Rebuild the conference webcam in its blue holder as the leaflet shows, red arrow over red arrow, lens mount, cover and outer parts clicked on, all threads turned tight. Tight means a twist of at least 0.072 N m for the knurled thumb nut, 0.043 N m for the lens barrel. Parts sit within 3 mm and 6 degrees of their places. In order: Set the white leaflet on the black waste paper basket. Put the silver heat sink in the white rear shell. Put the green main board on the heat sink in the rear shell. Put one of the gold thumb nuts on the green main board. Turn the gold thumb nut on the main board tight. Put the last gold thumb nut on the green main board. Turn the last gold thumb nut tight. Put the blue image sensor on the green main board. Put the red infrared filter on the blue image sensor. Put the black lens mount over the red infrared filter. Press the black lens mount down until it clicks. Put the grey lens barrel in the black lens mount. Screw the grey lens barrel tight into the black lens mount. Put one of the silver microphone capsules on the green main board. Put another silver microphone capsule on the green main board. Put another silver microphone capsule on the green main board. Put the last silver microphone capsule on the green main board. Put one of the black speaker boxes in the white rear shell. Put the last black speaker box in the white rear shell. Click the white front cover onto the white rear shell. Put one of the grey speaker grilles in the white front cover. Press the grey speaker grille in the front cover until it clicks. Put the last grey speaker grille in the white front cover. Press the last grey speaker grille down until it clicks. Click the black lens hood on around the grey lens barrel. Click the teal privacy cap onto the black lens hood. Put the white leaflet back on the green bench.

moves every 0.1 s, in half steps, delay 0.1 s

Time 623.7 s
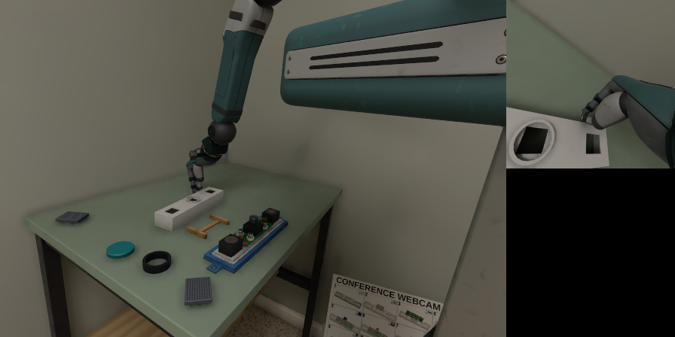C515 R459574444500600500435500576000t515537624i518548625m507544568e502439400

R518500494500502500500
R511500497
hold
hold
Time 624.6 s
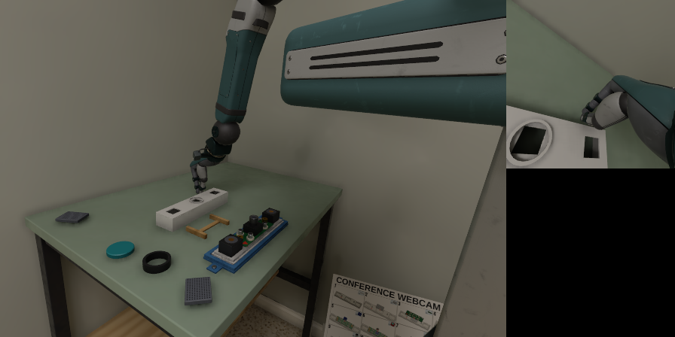C515 R461573444500600500436500577000t515537624i518548625m507544568e503438400

R498468501
R499470502
R500482500
hold
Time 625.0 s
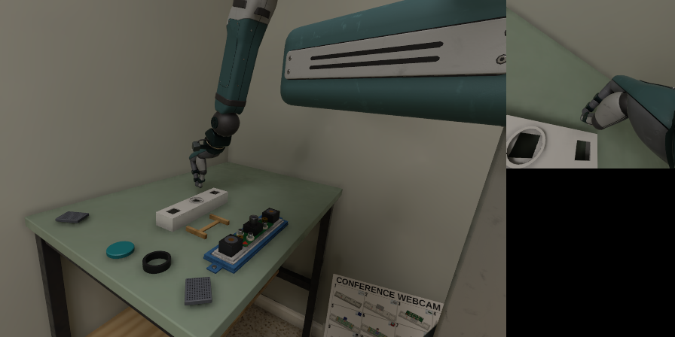C515 R461567444500600500436500577000t515537624i518548625m507544568e503433399

hold
hold
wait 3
R502498484503492497500
R504498468505486495500
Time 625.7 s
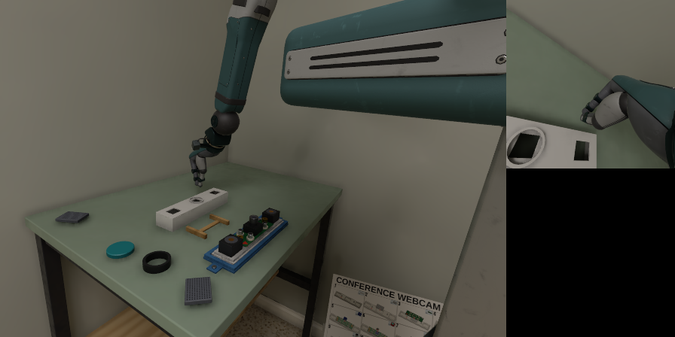C515 R461567444500600500435500576000t515537624i518548625m507544568e503433399

R506498452508480494500
R508498440511474490500t500502499i500503500
R507496434511472490500t500493501i499512503m500500501
R507498434511472490500t499476501i498526503m500499504
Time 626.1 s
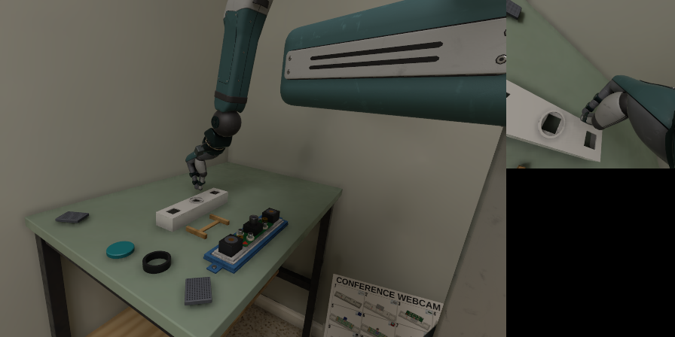C515 R463566431506599509422499562000t515536624i518550625m507544569e500429395

R507498442508476492500t500466500i498540502m499500505
R506498452508480494500i498532500m499500505
R502502468505486495500i498526497
R501506480503492497500t500495500i499515497m500500501
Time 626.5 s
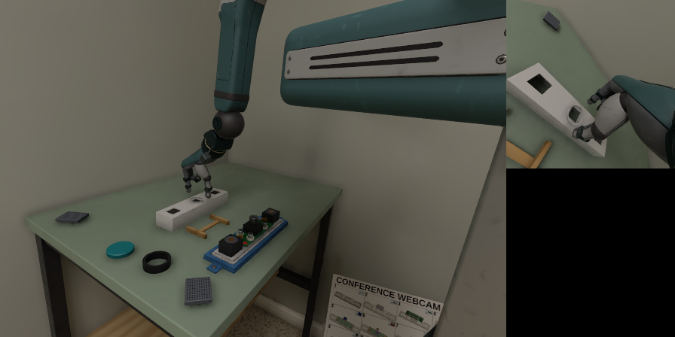C515 R464566421509598516413500549045t515504624i516584629m506544574e498427392

R501506490501496498500t500499500i499510497
Rt500501500i499506498
Ri499505498
hold
Ri500505498
Ri500505498
Ri500505498
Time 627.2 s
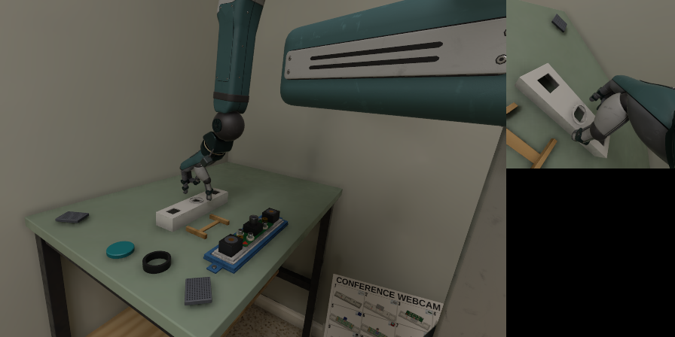C515 R464567420509598516412500548048t515504624i515590628m506544574e497427391

Ri500504498
Ri500504498
Ri500504498
Ri500504498
R500502500i500505498
R500514500t501501500i500505498
R500528500i500505498
R500532500i500504498
R500526500i500504498
